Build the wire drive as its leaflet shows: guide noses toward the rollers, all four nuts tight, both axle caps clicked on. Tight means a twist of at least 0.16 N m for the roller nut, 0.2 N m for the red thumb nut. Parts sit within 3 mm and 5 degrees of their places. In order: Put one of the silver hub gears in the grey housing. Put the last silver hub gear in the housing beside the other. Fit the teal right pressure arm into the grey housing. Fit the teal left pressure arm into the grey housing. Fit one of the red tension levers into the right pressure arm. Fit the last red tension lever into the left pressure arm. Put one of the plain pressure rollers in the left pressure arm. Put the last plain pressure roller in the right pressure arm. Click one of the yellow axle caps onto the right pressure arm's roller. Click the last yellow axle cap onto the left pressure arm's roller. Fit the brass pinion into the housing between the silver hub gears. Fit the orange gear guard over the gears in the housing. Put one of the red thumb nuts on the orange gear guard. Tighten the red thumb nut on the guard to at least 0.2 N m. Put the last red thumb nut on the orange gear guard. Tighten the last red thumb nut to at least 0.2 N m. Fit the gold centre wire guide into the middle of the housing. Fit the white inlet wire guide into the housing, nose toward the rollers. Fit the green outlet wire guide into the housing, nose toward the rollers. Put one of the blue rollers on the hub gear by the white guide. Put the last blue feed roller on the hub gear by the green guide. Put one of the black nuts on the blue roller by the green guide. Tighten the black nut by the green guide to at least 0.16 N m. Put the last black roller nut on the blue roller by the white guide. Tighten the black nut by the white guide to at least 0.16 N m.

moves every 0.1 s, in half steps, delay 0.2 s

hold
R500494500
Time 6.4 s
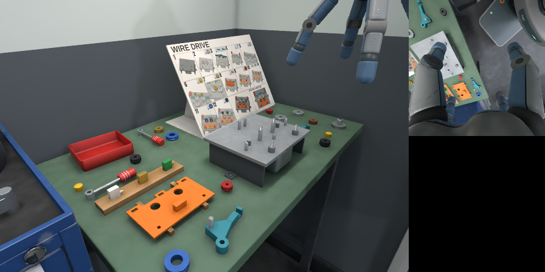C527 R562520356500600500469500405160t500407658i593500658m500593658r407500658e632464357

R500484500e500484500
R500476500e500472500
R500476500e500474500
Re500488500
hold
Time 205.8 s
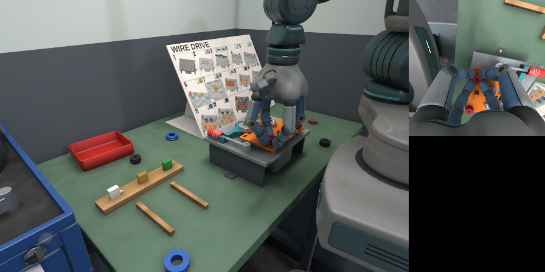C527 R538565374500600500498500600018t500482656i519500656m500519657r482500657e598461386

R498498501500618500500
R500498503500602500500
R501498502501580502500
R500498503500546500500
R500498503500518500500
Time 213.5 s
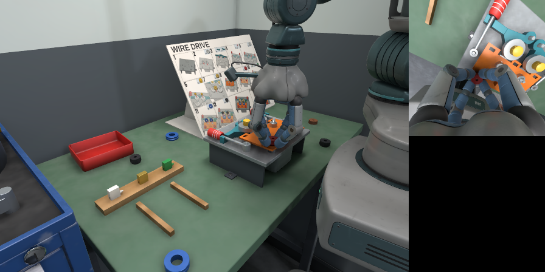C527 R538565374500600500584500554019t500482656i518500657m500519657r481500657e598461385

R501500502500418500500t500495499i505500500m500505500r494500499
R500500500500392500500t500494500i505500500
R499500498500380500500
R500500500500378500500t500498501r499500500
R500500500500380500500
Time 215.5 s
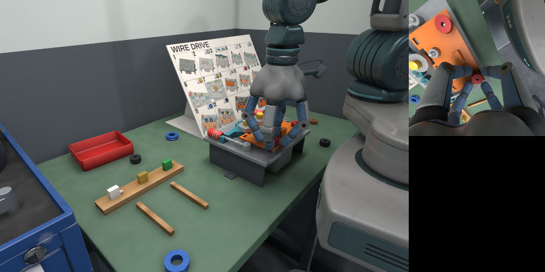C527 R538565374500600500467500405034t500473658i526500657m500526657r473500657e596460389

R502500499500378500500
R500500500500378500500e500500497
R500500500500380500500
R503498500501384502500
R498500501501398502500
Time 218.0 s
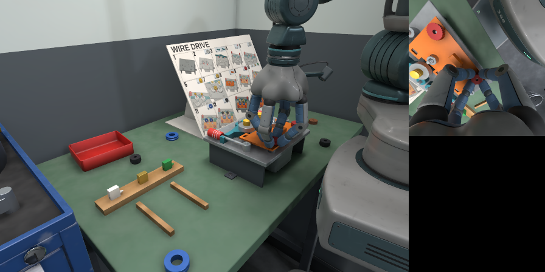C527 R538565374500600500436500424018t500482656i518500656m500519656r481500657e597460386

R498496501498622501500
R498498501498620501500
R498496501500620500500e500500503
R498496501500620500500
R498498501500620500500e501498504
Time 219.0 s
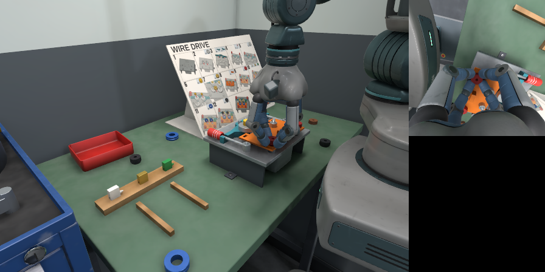C527 R538565374501600500471500596019t500482656i519500656m500519656r481500657e597461386

R501498502501620502500e504498499
R501498502501604502500
R501498502500582500500
R501498502500550500500
R501498502500522500500
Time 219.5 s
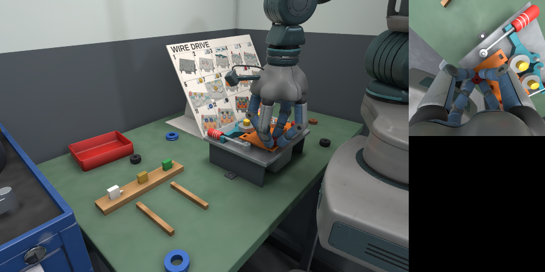C527 R538565374500600500566500575018t500482656i518500656m500519656r481500657e597460386

Rt500526484r539500470
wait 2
Rt500514493i479500488m500478488r522500488
Rt500501500i501500500m500501500r500500501
Rt500498500i502500500m500502500r498500500
Rt500496500i504500500m500504500r496500500
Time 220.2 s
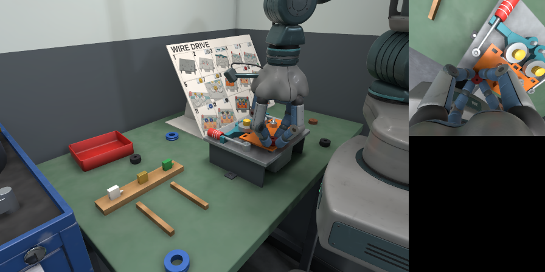C527 R538565374500600500579500561019t500481656i519500656m500519657r481500657e598461385

Rt500497499m500504499r496500499
Rm500503499
Rm500501500
Rt500499500i501500500m500501500
Rt500498501i502500501m500501501r499500501
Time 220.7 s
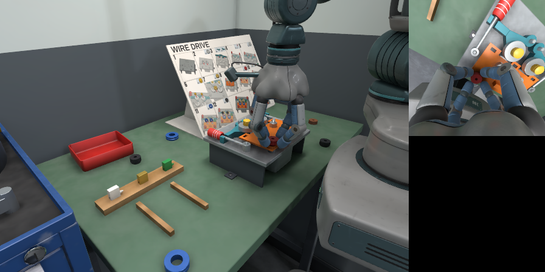C527 R538565374500600500581500559029t500477656i523500657m500524656r476500657e598461385

R499500498t500498501
R499502498i502500501m500501501r499500501
Rt500499500r499500500
R500500500t500499500m500501500
Ri501500500
hold
R500492500
R500478500
R492468499500494500500t500502499i496500498m500497499r504500498
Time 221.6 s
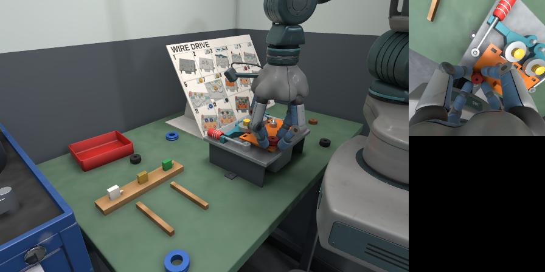C527 R538565374500600500581500559034t500474657i526500658m500526657r474500658e598461385

R476466497500484500500t500505498i492500497m500493497r508500497
R452474493500468500500t500501499i497500499m500498499r503500499
R426486489500450500500t500503499i494500498m500495498r506500498
R404500489500434500500t500506498i491500496m500491496r509500496
R392512486500426500500r509500496
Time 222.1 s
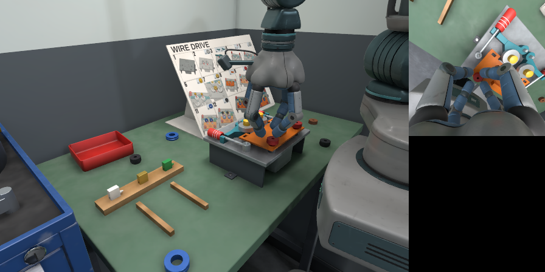C527 R533558373500600500573500568026t500477656i521500656m500522655r479500656e596460386

R388518485500422500500t500496502i507500503m500505503r493500503
R385520484501420502500
R385522484500418503500
R385524484500420503500
R386528486500420503500
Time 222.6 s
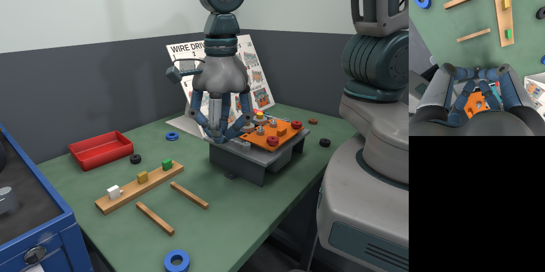C527 R503561369501600500510500600027t500476657i522500656m500522656r478500657e564466384

R388532485500422503500e399546483
R395534487501426502500m500501500e406552482
R407532489501434502500e421546483
R429524490500450503500
R452518493500466503500
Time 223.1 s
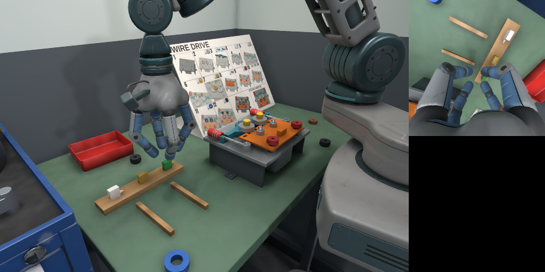C527 R477568366501600500449501586031t500475657i525500657m500524657r475500657e542475380

R473510496500482503500
R489504499
hold
R498498501500500500500
hold
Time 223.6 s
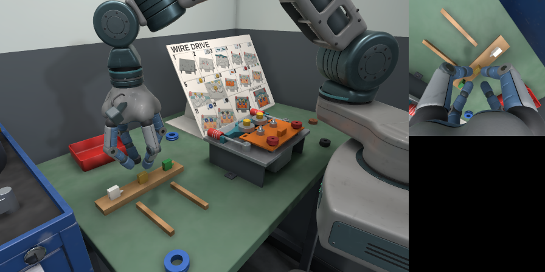C527 R466572365500600500427500569031t500475657i525500657m500525657r475500657e532481378

R500500500
hold
hold
hold
R500512500
R502526499
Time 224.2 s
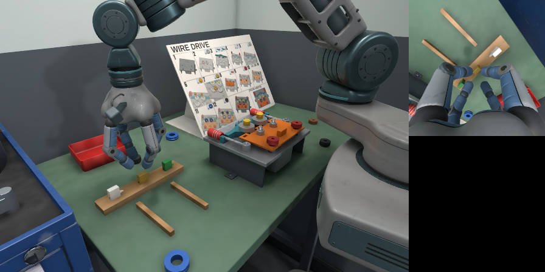C527 R466572365500600500427500569031t500475657i525500657m500525657r475500657e532481378

R500534497500498500500
R502534499
R500530500
R500526500t500505500i495500500m500495500r505500500
R500516500
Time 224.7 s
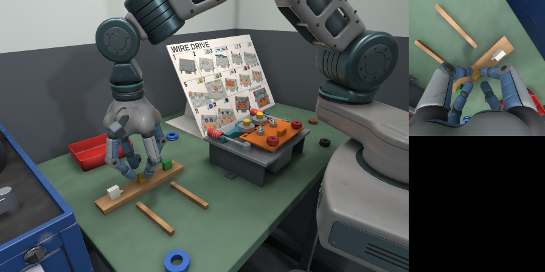C527 R466579364501600500427500568031t500475657i525500657m500525657r475500657e529483377

Rt500505500i495500500r505500500
Rt500505500i495500500m500495500r505500500
Rt500505500i495500500m500495500r505500500
Rt500505500i499500500m500495500r501500500
Rt500505500m500495500r500500499
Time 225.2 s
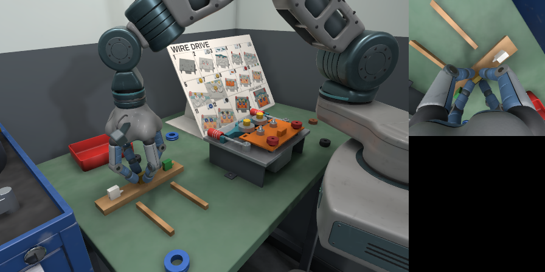C527 R466581364500600500427500568018t500482657i519500658m500519657r480500658e529484377

Rt500505500i500500499m500495500r500500499
Rt500505500m500495500
Rt500502499i495500498m500497498r505500498
R500492500t500505496i489500495m500491494r511500495
R500478500t500508494i484500492m500486491r516500492
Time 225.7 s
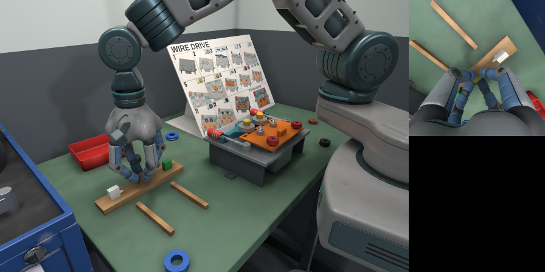C527 R466581364500600500427500568008t500487658i519500658m500514658r480500658e529484377

R508460504t500509494i484500492m500485491r516500492
R522448510
R540434519t500508496i485500493
R559422526500500500500m500486493
R571418532
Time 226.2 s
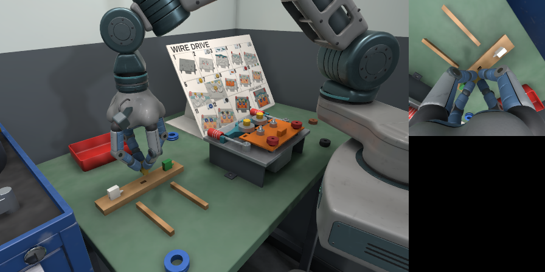C527 R470571366500600500427500568006t500488656i517500657m500513657r482500657e536478379

R578420537
R583432540
R593448542
R602466547
R607482549
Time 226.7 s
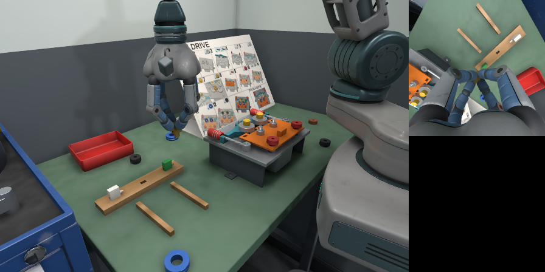C527 R490552376499600500427499568006t500488656i517500657m500513657r482500657e559466385

R607494549
R607500549
R607500549500498497500
R605500550
R594506544
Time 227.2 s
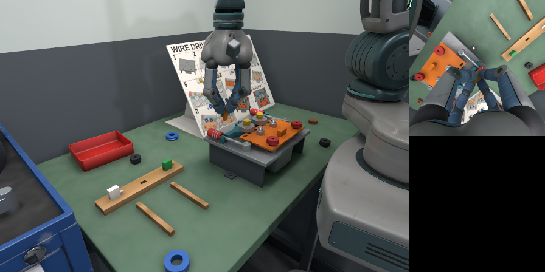C527 R515550387499600500427499568006t500488656i517500657m500513657r482500657e581461389

R575514533
R549524521
R524530513
R508526506
R501514502
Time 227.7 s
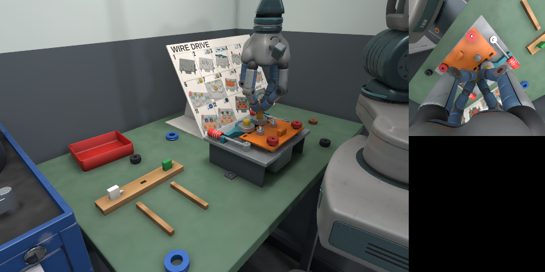C527 R535555396500600500426500567006t500488656i517500657m500513657r482500657e600460388

hold
hold
Rm500485492r515500493
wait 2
R501506502500502500500
R501510502
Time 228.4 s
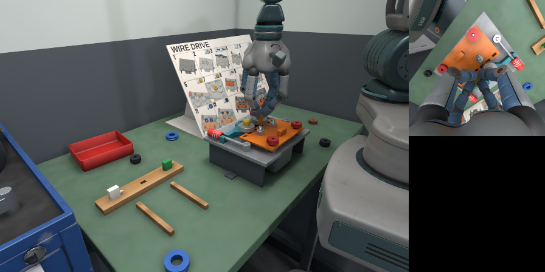C527 R535556396500600500426500567006t500488656i517500657m500513657r482500657e599460389

R501514502
R500512500
R500512500
R500512500
R500512500
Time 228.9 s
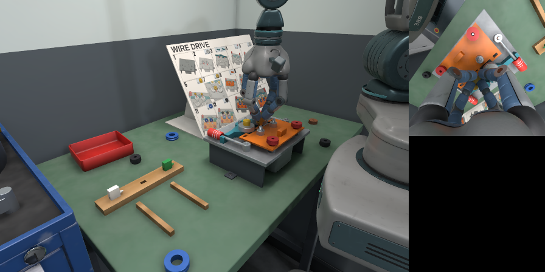C527 R535559396500600500427500568006t500488656i517500657m500513657r482500657e598460389

R500510500
R500506500
hold
hold
hold
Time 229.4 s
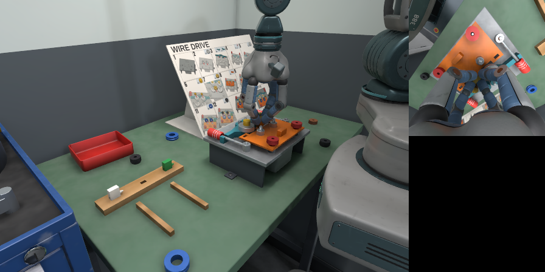C527 R535562396500600500427500568006t500488656i517500657m500513657r482500657e597460389

R500502500
R500506500t500506497i489500495m500489494r511500495
Rt500502499i496500498m500496498r504500498
Rt500499500i501500500m500501500r499500500
Rt500497500i503500500m500503500r497500500
Rt500495500i505500500m500505500r495500500
Rt500491500i507500500m500508500r493500500
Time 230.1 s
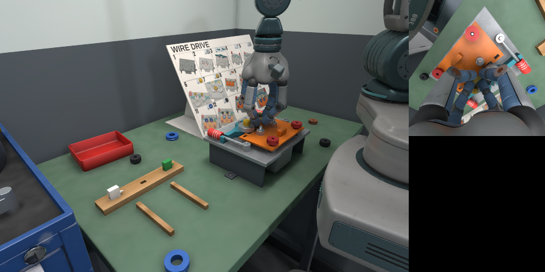C527 R535562396500600500427500568009t500487657i519500657m500515657r480500657e596460389

Ri507500500
Ri506500500m500504500
R500492500
R499478498
R485466492500492500500t500498500i499500500m500503500
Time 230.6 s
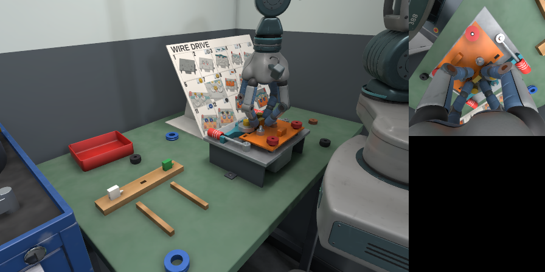C527 R535562396500600500427500568026t500477657i527500657m500522657r474500657e596460389

R466460481500482500500i498500500r501500500
R440468466500468500500r502500500
R417478455500454500500e432510497
R402494446500446500500r501500500
R397510443500442500500
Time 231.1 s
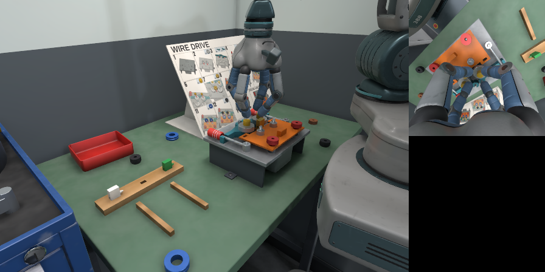C527 R524554390500600500414500551031t500475657i526500657m500525657r475500657e590461389

R394520443500442500500
R394524443498442501500
R396522441498442501500
R397522443500442503500
R396524441500442503500
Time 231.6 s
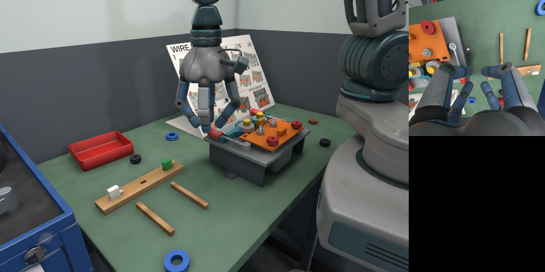C527 R500557377501600500400501506031t500475657i526500657m500525657r475500657e568464387

R397526443500442503500
R397530443500444503500
R398536444500444503500
R404536448500446503500e412556464
R412534451500450503500e421556465
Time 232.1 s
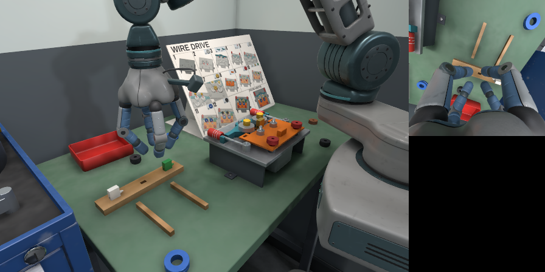C527 R470565360501600500413501451031t500475657i526500657m500525657r475500657e536475377

R431528461500460503500e435540469
R451520473500474503500e455526478
R473510486500486503500
R489504496
hold
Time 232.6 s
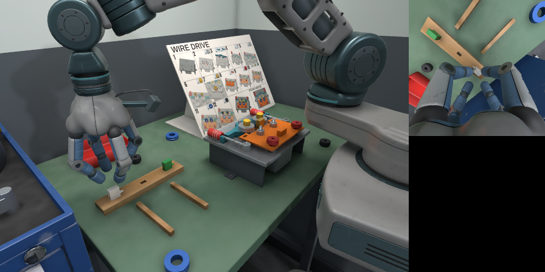C527 R454572352501600500432500427031t500475657i526500657m500525657r475500657e521485370

hold
hold
hold
hold
R498512501
R498526501
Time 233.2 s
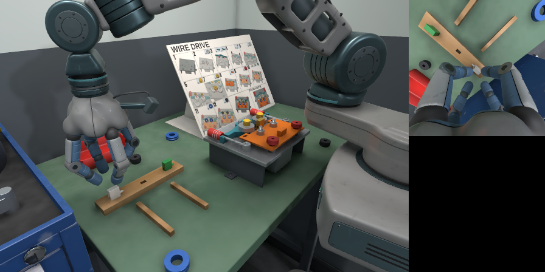C527 R454572352500600500432500427031t500475657i526500657m500525657r475500657e521485370

R498534501
R500534500
R501530502
R501526502t500503500i496500500m500495500r505500500
hold
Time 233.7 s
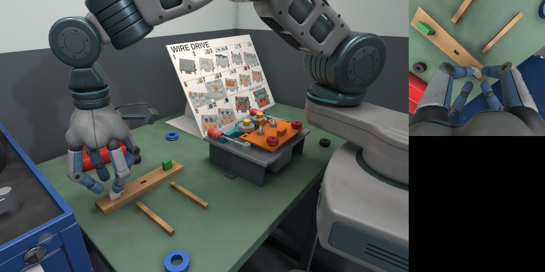C527 R454578352500600500432500427031t500475657i526500657m500525657r475500657e519488370

Rt500504500i496500500m500495500
R500500500t500504500i496500500m500495500r505500500
R500500500i496500500m500495500r505500500
Rt500504500i496500500m500495500r505500500
Rt500499500i496500500m500500499r505500500
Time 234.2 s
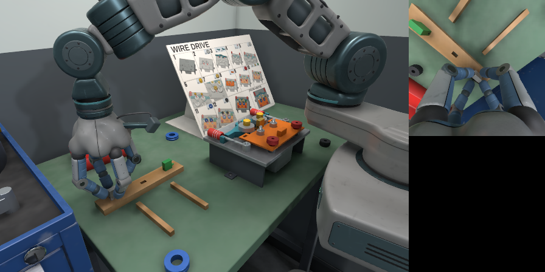C527 R454581352500600500432500427020t500480657i521500657m500519658r481500657e519489370

Ri496500500m500501499r505500500
Ri496500500r505500500
Ri496500500r505500500
R500492500i496500500r500500499
R500478500t500503499i496500498m500495498r505500497
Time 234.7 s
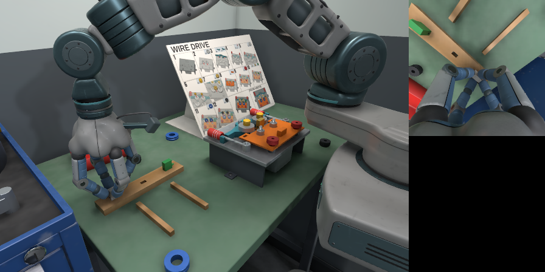C527 R454581352500600500432500427021t500479657i516500657m500520657r487500658e519489370

R509466505t500507497i490500494m500489495r511500493
R526464512
R551462523
R575460536r510500495
R591458543
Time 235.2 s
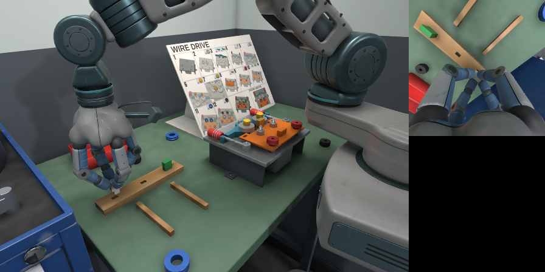C527 R457575353499600500432499427018t500481656i514500657m500518657r488500657e525483372

R598458548t500506497i490500494m500490495r512500494
R601464548t500507497i488500494m500488494r513500493
R604468549t500508496i487500493m500487493r515500492
R605472550
R605474550
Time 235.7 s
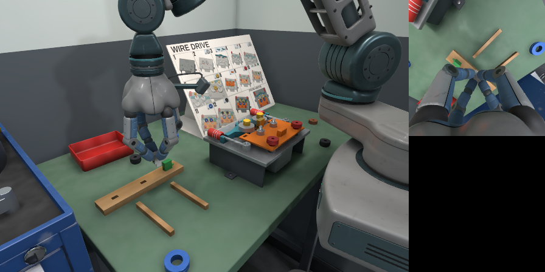C527 R478565363499600500432499427017t500481656i514500656m500517656r489500657e544473379

R605476550
R605476550
R604478549
R600482547
R582490538
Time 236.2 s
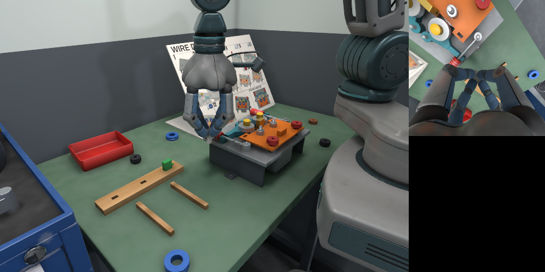C527 R506559376499600500432499427017t500481656i514500656m500517656r489500657e571463386

R556496526
R530500514
R511500507
R503500503
hold
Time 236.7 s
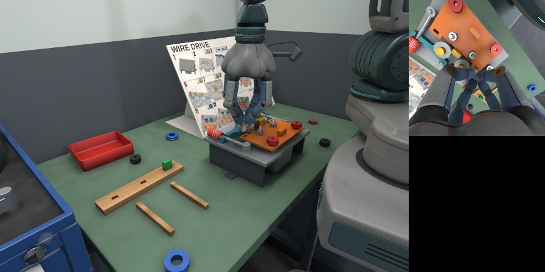C527 R524556384499600500432499427017t500481656i514500656m500517656r489500657e589461389

hold
hold
R501506502
R501510502500502500500
R501514502
R500514500
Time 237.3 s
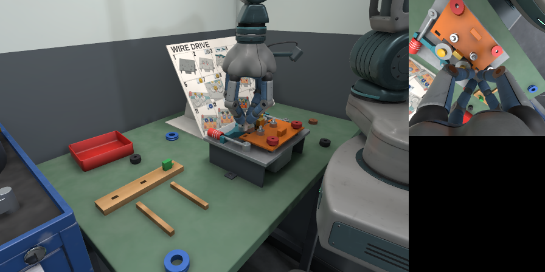C527 R524557385500600500432500427017t500481656i514500656m500517656r489500657e589461389

R500514500
R500512500
R500512500
R500510500
R500508500
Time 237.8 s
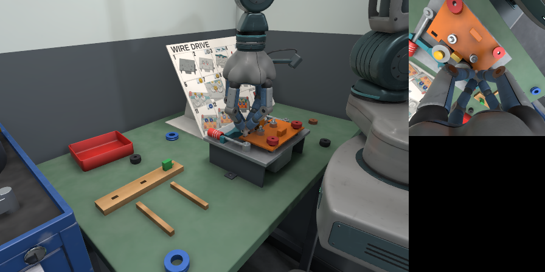C527 R524561385500600500431500427017t500481656i514500656m500517656r489500657e587461389

Ri488500494m501487494
R500500500m501487494
Rm501487494
Rm501486493
R500502500m501486493
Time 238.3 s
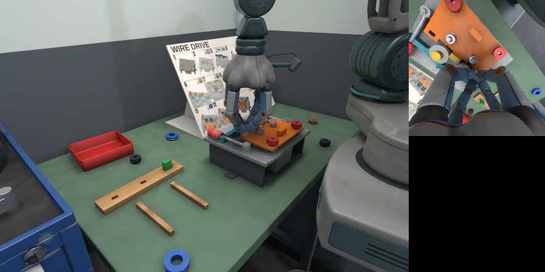C527 R524562385500600500431500427017t500481656i514500657m500517656r489500657e587461389

R500504500m501486493
R500504500t500504498i494500497m501493497r508500496
Rt500500501i501500500m500501500r499500500
Rt500498500i502500500m500502500r498500500
Rt500497500i503500500m500503500r497500500
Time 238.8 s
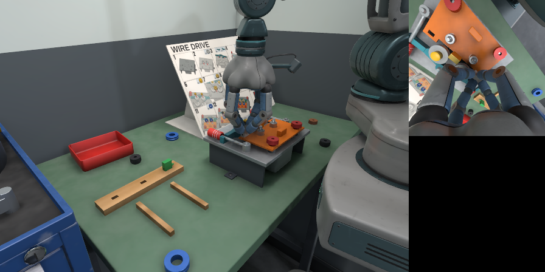C527 R524562385500600500431500427018t500481656i514500657m500518657r489500657e587461389

hold
hold
Rt500501500i505500500r492500500
R500498500t500500501m500501500
R500488500m500501501
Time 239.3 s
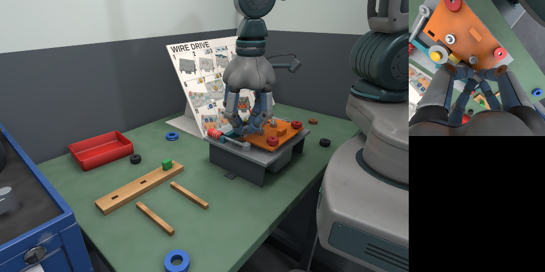C527 R524562385500600500431500427024t500478656i517500657m500521657r485500657e587461389

R494474500t500497501i505500501m500504501r494500501
R476468497t500497500r496500500
R458472494
R436490489e448512494
R420510486500498500500
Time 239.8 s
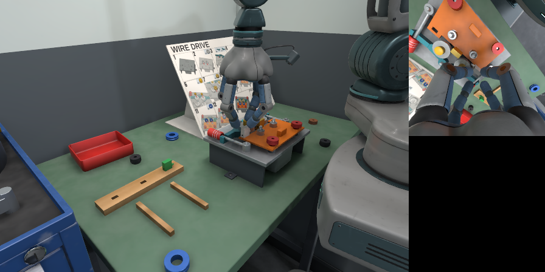C527 R521557384499600500432499427030t500476657i524500657m500524658r476500658e587461389

R409526485
R399532483
R396538483
R402540483501498502500
R409542485
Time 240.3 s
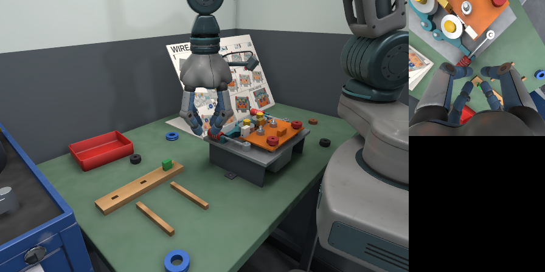C527 R496562380500600499432500427031t500475657i525500658m500525658r475500657e561467387

R419540487
R440532491
R464520494
R485510497
R494504500
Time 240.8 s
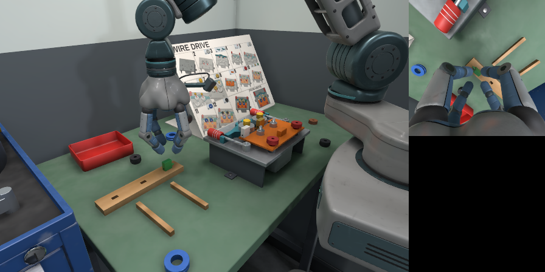C527 R479571378501600500433500426031t500475657i525500658m500525658r475500657e544474385

hold
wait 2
R500512500
R500526500
R497534500
R500534500500502500500
